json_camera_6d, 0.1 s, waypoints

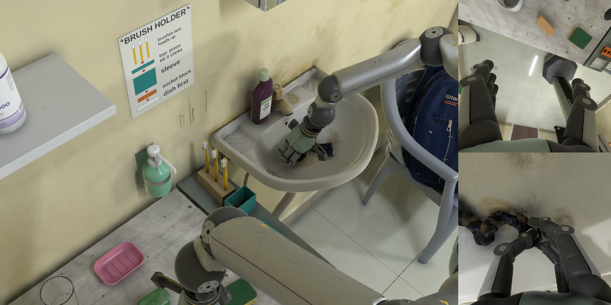R 188 11 1629, -29 52 81, -69 48 -55, 0, tips 0 -3 144, 23 -1 145, 0 14 150, -23 1 145. L -45 321 944, -1 66 75, 53 -63 57, 126, tips 0 76 145, 23 -74 147, 0 -74 147, -23 -74 147. Base. Camera 1259, 1 -66 -75
{"right": {"position": [0.188, 0.011, 1.629], "rotation": [0.667, 0.712, -0.219, -0.688, 0.476, -0.548], "gripper": 0.000, "thumb": [0.000, -0.003, 0.144], "index": [0.023, -0.001, 0.145], "middle": [0.000, 0.014, 0.150], "ring": [-0.023, 0.001, 0.145]}, "left": {"position": [-0.045, 0.321, 0.944], "rotation": [-0.850, -0.402, 0.340, 0.526, -0.635, 0.566], "gripper": 0.126, "thumb": [0.000, 0.076, 0.145], "index": [0.023, -0.074, 0.147], "middle": [0.000, -0.074, 0.147], "ring": [-0.023, -0.074, 0.147]}, "base": [0.000, 0.000, 0.000]}

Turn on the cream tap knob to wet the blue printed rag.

{"right": {"position": [0.190, 0.007, 1.640], "rotation": [0.671, 0.703, -0.234, -0.688, 0.473, -0.551], "gripper": 0.000, "thumb": [0.000, 0.001, 0.142], "index": [0.023, 0.000, 0.145], "middle": [0.000, 0.001, 0.145], "ring": [-0.023, 0.001, 0.145]}, "left": {"position": [-0.044, 0.321, 0.944], "rotation": [-0.850, -0.402, 0.339, 0.526, -0.634, 0.567], "gripper": 0.126, "thumb": [0.000, 0.076, 0.145], "index": [0.023, -0.074, 0.147], "middle": [0.000, -0.074, 0.147], "ring": [-0.023, -0.074, 0.147]}, "base": [0.000, 0.000, 0.000]}
